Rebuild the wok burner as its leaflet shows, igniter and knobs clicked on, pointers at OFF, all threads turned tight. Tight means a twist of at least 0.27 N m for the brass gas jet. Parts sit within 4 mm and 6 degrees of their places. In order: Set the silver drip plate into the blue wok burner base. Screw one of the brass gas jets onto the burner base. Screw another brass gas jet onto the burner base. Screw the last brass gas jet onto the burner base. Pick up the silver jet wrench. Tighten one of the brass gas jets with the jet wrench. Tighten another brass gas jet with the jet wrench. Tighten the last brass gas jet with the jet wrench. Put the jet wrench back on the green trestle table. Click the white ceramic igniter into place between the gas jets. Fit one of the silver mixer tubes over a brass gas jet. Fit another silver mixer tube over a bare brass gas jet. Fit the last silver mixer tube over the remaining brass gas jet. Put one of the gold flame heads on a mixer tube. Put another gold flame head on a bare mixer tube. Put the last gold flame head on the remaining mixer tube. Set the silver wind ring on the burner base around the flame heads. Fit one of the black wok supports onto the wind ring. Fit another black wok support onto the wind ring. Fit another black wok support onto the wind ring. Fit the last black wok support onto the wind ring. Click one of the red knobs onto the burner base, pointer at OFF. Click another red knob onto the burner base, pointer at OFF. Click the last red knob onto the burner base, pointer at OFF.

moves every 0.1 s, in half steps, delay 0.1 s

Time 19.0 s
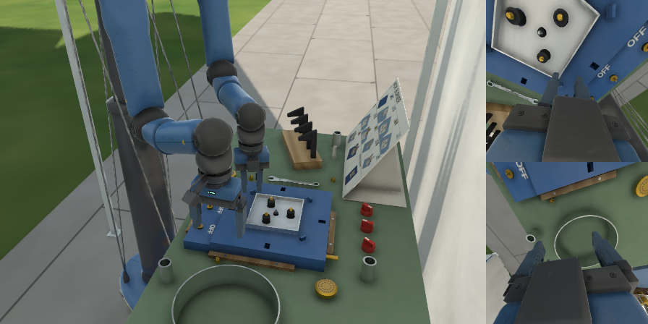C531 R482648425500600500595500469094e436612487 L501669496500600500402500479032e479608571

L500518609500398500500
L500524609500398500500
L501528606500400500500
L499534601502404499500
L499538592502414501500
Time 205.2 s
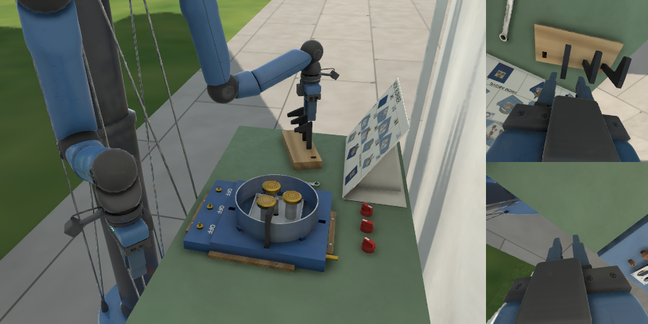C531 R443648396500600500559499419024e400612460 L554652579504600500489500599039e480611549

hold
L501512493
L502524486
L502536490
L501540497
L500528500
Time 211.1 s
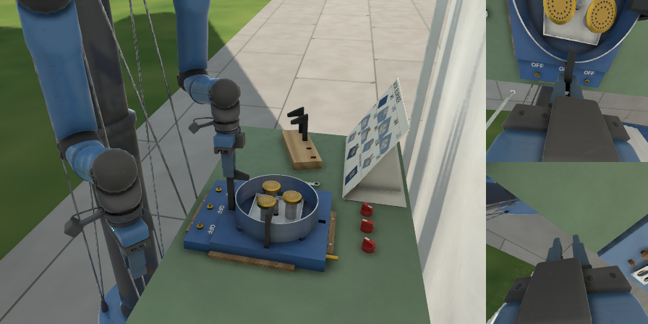C531 R443648396500600500559499419024e400612460 L486652488502600492476493403011e455609565

L495502507
L496502509
L496504506
L499506503
L500508500505500502500
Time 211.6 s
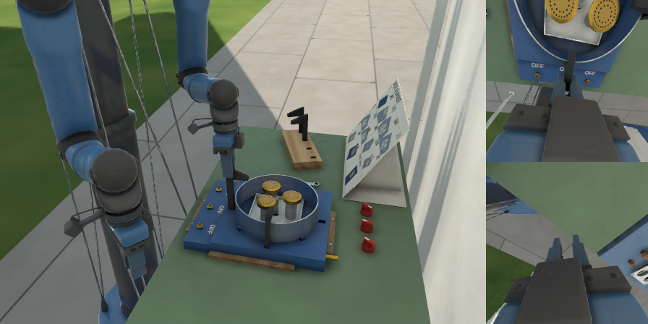C531 R443648396500600500559499419024e400612460 L486653489504600491476492403011e455608568

L503508496506500504500
L503506496506500504500
L504504496505500502500
L504504496505500502500
L504506496505500502500
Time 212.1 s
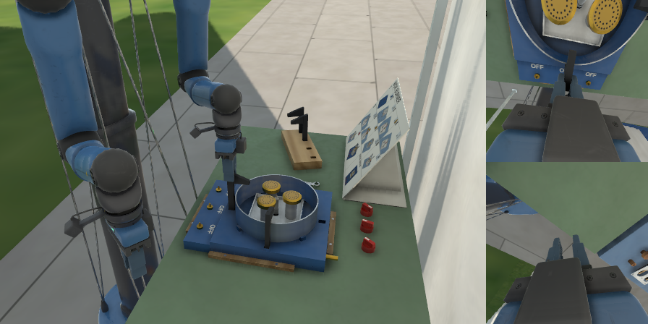C531 R443648396500600500559499419024e400612460 L487656488501600495476495403011e456610564

L504506494504500500500
L502506495504500500500
L502506495504500500500
L502506495504500500500
L503506496
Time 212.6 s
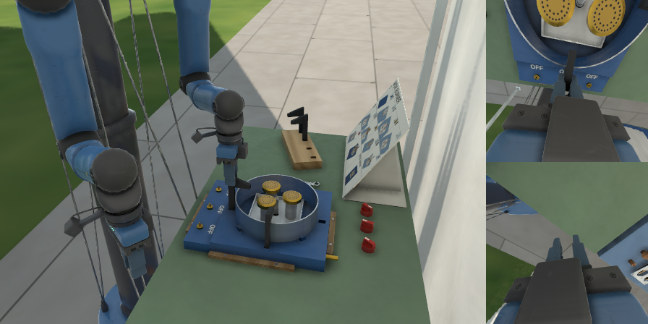C531 R443648396500600499559499419024e400612460 L487658486499600501476501403011e458611559

L502506499
hold
hold
L500502500499500498512
hold
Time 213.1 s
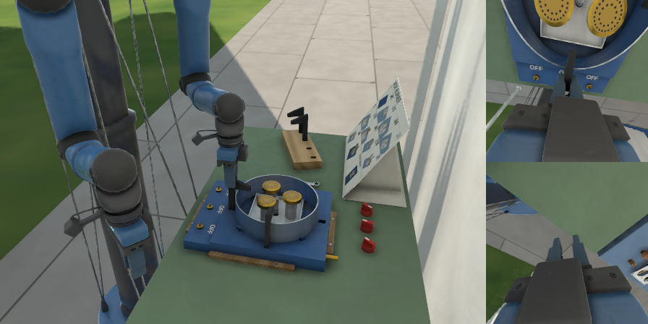C531 R443648396500600499559499419024e400612460 L487659486499600501476501403011e458611559

hold
L502502499500500500500
hold
hold
hold
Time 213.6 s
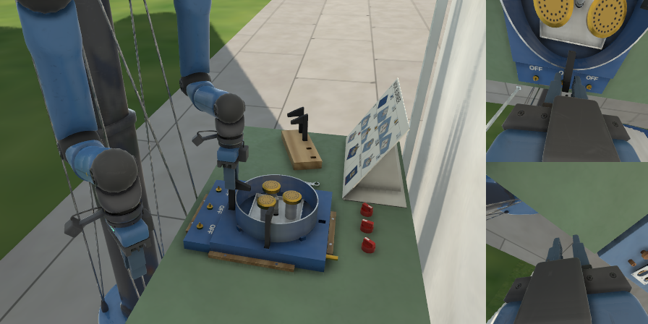C531 R443648396500600500559499419024e400612460 L487660486499600501476501403023e458611559

hold
L501474502500498500500
L507450505500494500516
L519448515500482500500
L531458527500468500500
L553476547500446500500
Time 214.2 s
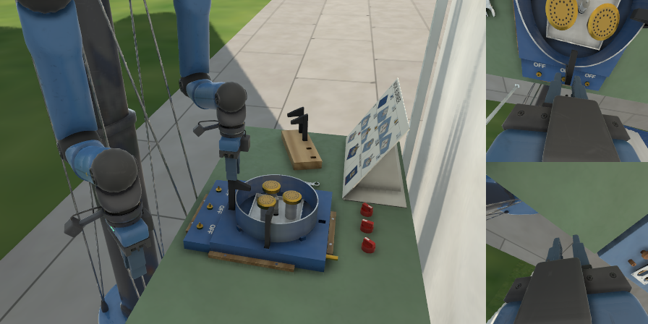C531 R443648396500600500559499419024e400612460 L490650488499600500486500401023e457611558

L570492568500426500500
L580498583500412500500
L584500590502404499500
L582500595502402499500
L579500599504402498500
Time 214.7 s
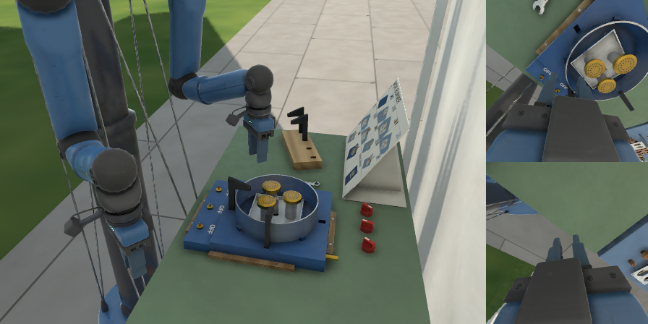C531 R443648396500600499559499419024e400612460 L508648506499600499552500415039e449610555

L576502603504402498500
L574502606504402498500
L570500608502402499500
L565500611501402497500
L561500612501404497500
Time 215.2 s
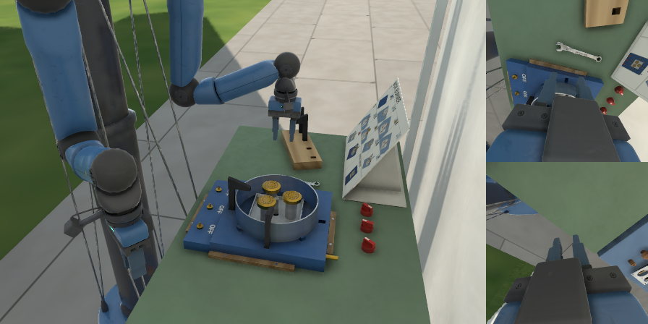C531 R443648396500600500559499419024e400612460 L529648535499600498600501492039e453612543

L558500614502402499500
L552500617500402500500
L549500619501402497500
L545500621501402497500
L540500619501404497500
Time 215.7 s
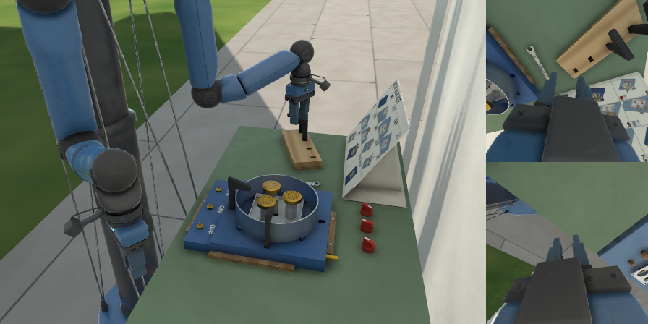C531 R443648396500600500559499419024e400612460 L545648570502600498558500581039e474612546

L534502613501410497500
L528506600502420499500
L517516570502446499500
L508524538502470499500
L503516514502486499500
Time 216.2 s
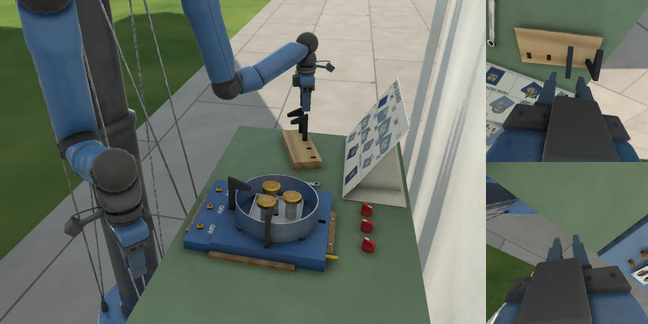C531 R443648396500600499559499419024e400612460 L552650594504600499495501600039e483610554

L502504504
hold
hold
L502510490
L503524483502502499500
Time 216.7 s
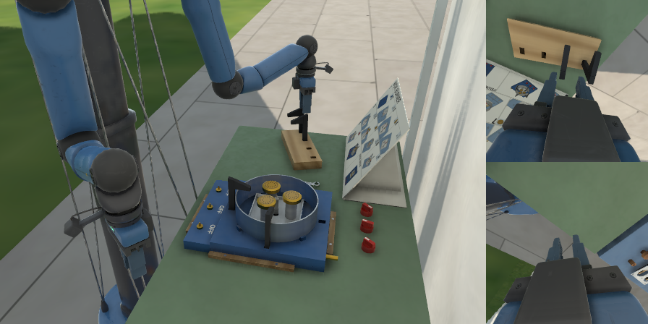C531 R443648396500600500559499419024e400612460 L552652596504600500489500599039e484610554

L503534487
L500538496
L497528499
L498514501
hold
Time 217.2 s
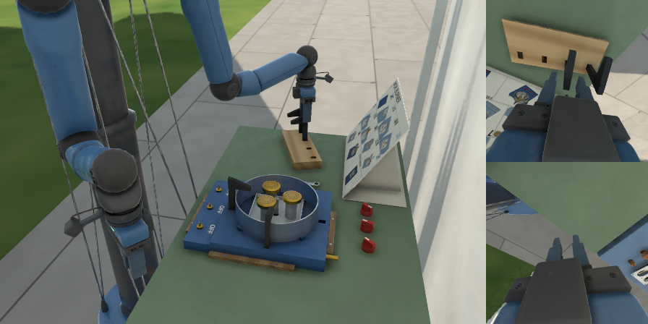C531 R443648396500600500559499419024e400612460 L553660593504600501490499600039e482611552

L500500500
L500500500499500498460
hold
hold
hold
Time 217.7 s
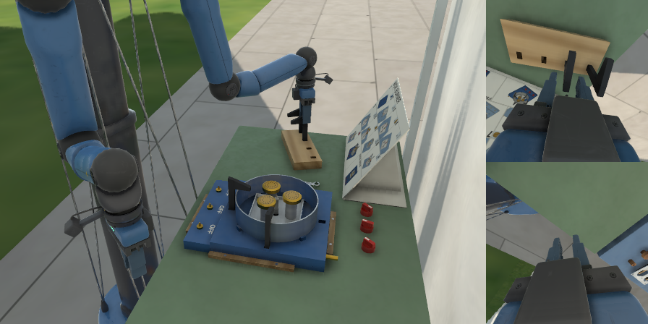C531 R443648396500600499559499419024e400612460 L553661594505600501490500600039e481611552

hold
hold
hold
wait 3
L498476501
L497452499500502500500
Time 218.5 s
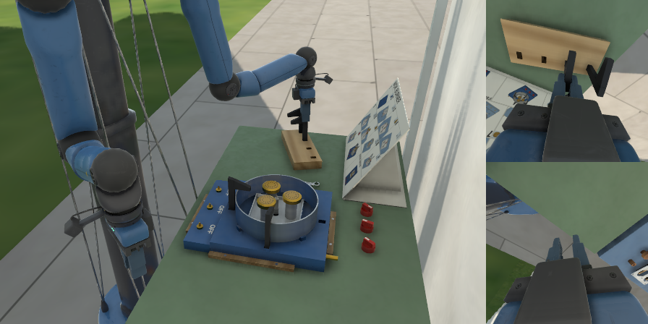C531 R443648396500600499559499419024e400612460 L553661594505600501490500600011e481611552

L499452494500510500500
L504464485500524500500
L508474471501546502500
L513482460501564502500
L516488452500576500500
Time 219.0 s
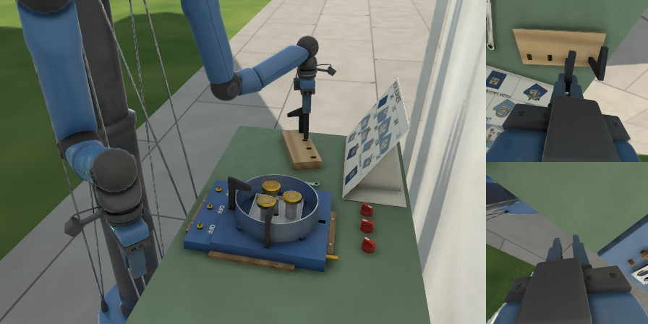C531 R443648396500600499559499419024e400612460 L553651590505600500510499599011e483610552

L517492449500580500500
L513494446501582502500
L511492447501582502500
L510494448500584500500
L510494448500584500500
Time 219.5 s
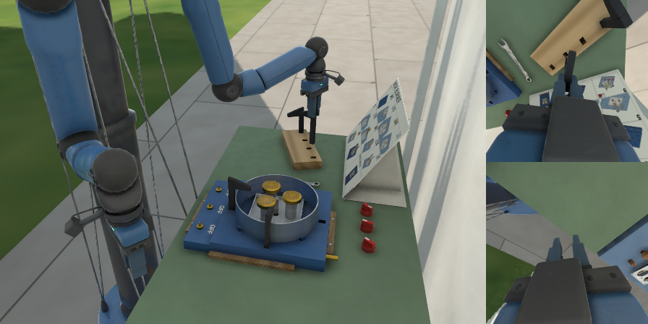C531 R443648396500600499559499419024e400612460 L557649576503600498576499565011e484611549

L510496448501582502500
L510496448500584500500
L507496447500584500500
L507496447500582500500
L507496447502582499500
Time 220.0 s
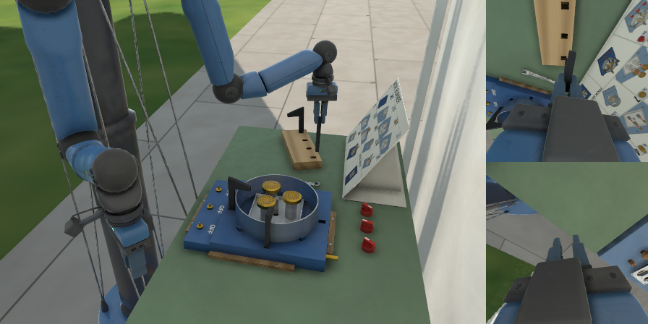C531 R443648396500600499559499419024e400612460 L560649561500600497599499488011e485611546

L505496448502582499500
L503496449500582500500
L505496448500584500500
L504496446502584499500
L502496447499582498500
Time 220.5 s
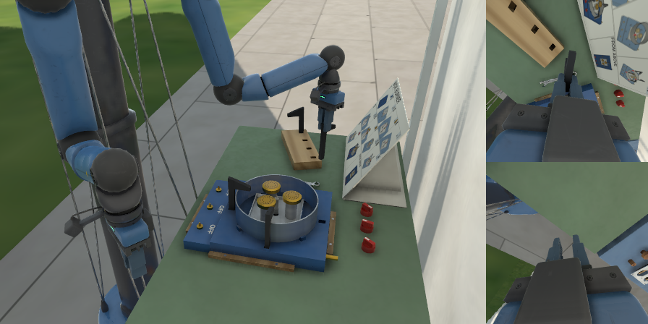C531 R443648396500600499559499419024e400612460 L562648547499600499560500420011e486610543

L501496448499582498500
L500496446499584498500
L500496446500584500500
L500496446502582499500
L498496447501582497500
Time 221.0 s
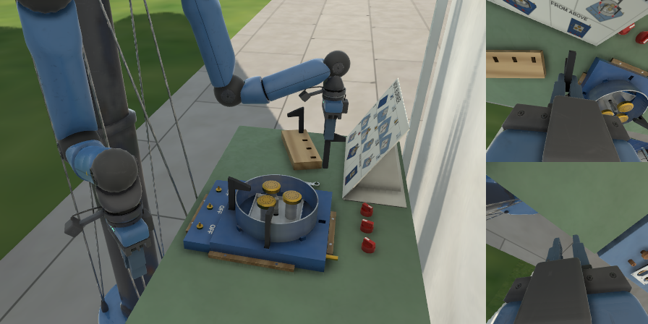C531 R443648396500600499559499419024e400612460 L562648530499600500476500403011e486610539

L498496447499584498500
L498496447499584498500
L498496447501584497500
L495496446501582497500
L494496447499582498500
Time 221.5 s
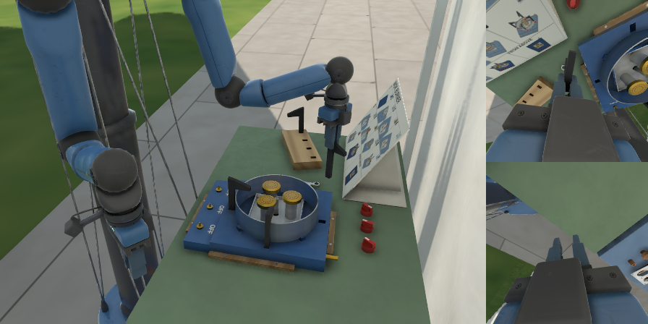C531 R443648396500600499559499419024e400612460 L562647517501600500418501443011e487610536

L494496447499584498500
L493496445499584498500
L491496446497582499500
L489496447497582499500
L489496447497584499500
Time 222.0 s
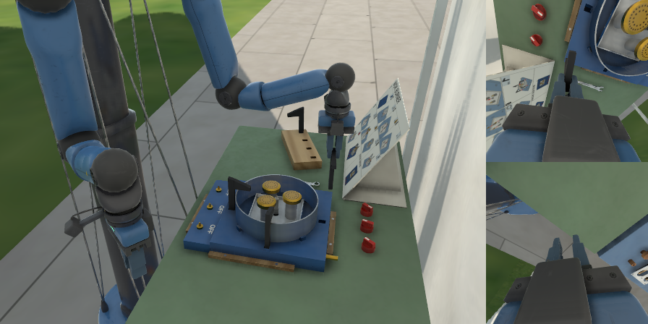C531 R443648396500600499559499419024e400612460 L560647502502600498402502520011e488609532

L489498447497584499500
L487498448497584499500
L485498447497582499500
L485498447497582499500
L483502448498582501500
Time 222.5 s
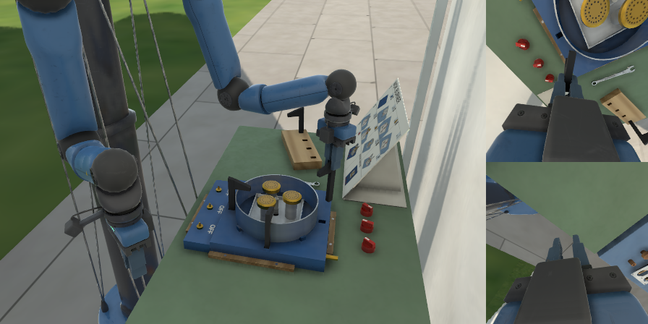C531 R443648396500600499559499419024e400612460 L556647485500600495454504588011e490608527

L484504450496580502500
L486504455496576502500
L487508466498558501500
L488512477498538501500
L495506489500520500500
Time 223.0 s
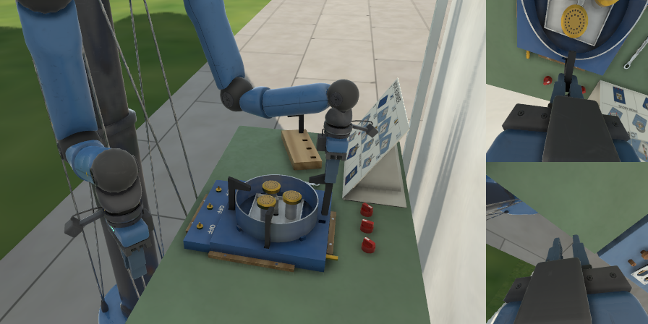C531 R443648396500600499559499419024e400612460 L553649474495600495515505599011e492606523

hold
hold
L498498501498500501500
hold
hold
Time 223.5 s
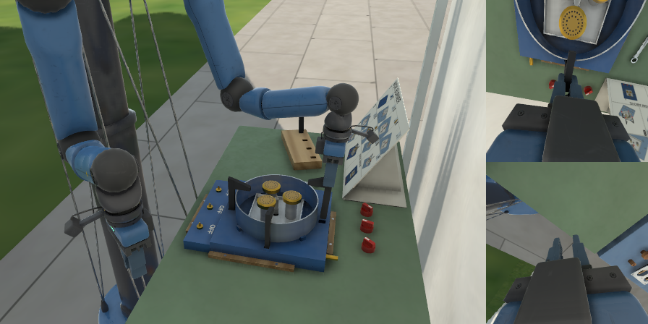C531 R443648396500600499559499419024e400612460 L552650473495600495524506597011e492606522

hold
L497502499
L496506497
L496508497499500498500
L497508499
L498506501
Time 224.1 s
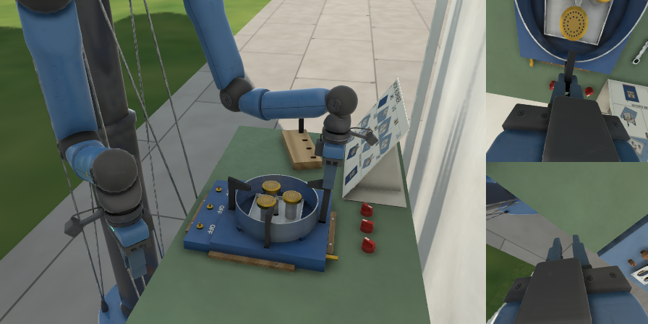C531 R443648396500600500559499419024e400612460 L552652472495600495524506597011e491607522

L504502503
L507500505
L506500504
L504504504
L501508502503500496500
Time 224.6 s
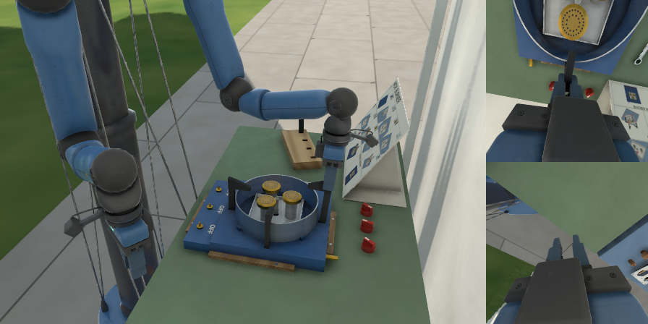C531 R443648396500600499559499419024e400612460 L552653473494600494524507597011e492606523

L498510501504500496500
L497508499506500495500
L495506498504500496500
L493506499504500496500
L493504499504500496500
